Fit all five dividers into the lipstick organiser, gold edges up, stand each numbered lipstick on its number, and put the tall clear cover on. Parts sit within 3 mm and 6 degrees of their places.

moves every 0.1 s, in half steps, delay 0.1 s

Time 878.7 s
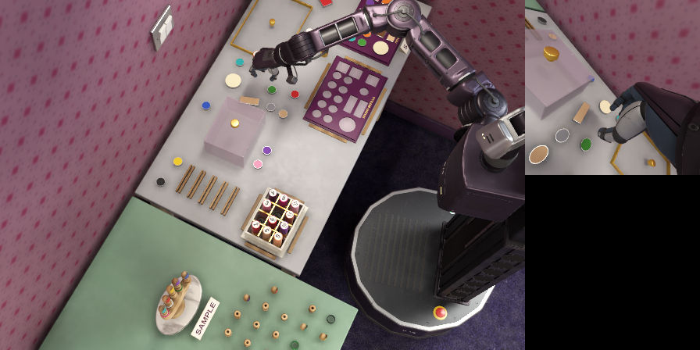C569 R506921485500600499403500525023t513515605i513564606m506537562r491533556l482533550e594867496

R483506592502516501500
R489514562502510501500
R495516534502506501500
R498512516
R498506506
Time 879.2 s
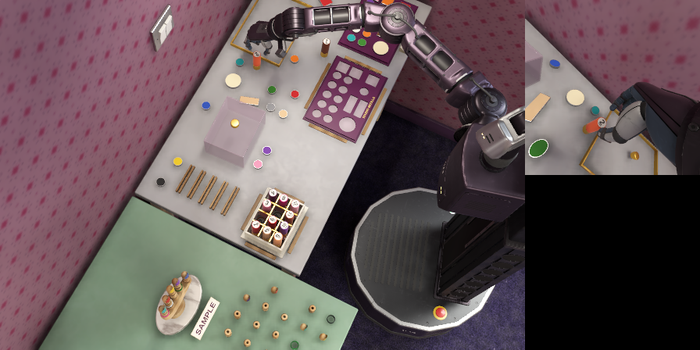C569 R503924506500600499407500536023t513515605i513564606m506537562r491533556l482533550e592872494

hold
R501500498
hold
hold
hold
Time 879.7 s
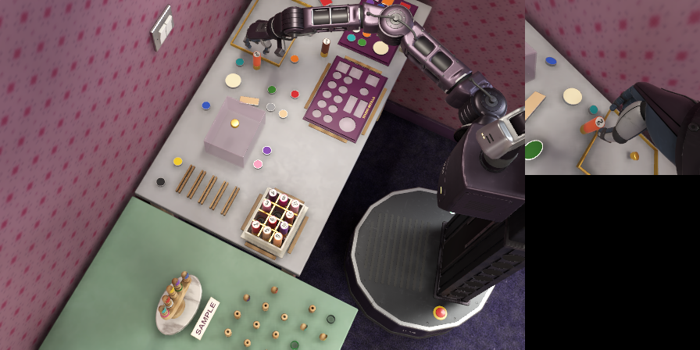C569 R502925507500600500407500537023t513515605i513564606m506537562r491533556l482533550e591873494

R501516498
R500534497
R500542497
R501538498t500505500i500494500
R501524498501502498500
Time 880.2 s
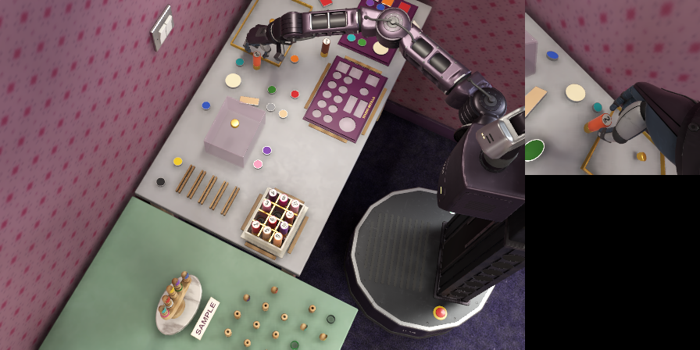C569 R502932507500600500407500536023t513515605i513564606m506537562r491533556l482533550e590875493

R501514498t500505500i500494500
Rt500505500i500494500
Rt500504500i500494500
Rt500505500i501493500
R502498497t500501499i500497499
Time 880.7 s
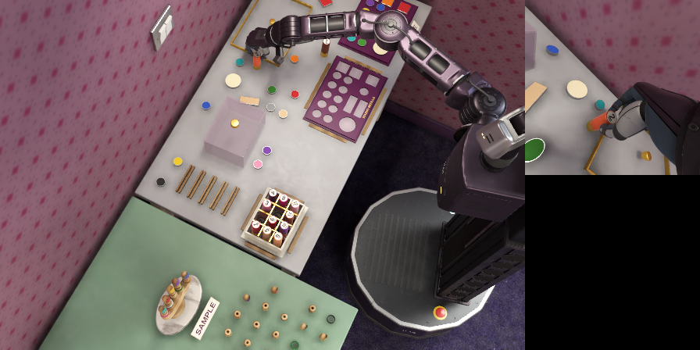C569 R502935507501600500407501537012t513522605i513555606m506537562r491533556l482533550e589877492

Rt500506499i501493498r500501499l501500499
Rt501511497i502489496m500500497r500500498l501500498
R501482498r500500497
R501454498t501508498i501492498l501500498
R502422494t500507498i500494498m500500497r500500498l501500498
